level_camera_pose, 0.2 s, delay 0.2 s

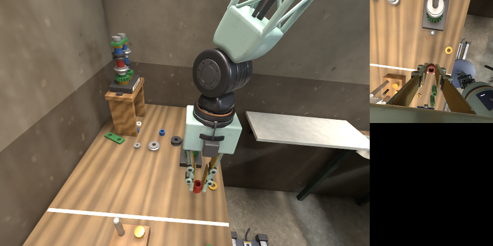R 77 450 284, -1 100 -7, 100 1 -5, 25. Base. Camera 566, 5 62 78, 100 -8 0
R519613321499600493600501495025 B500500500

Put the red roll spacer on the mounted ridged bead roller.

R518594340499600493600500495015
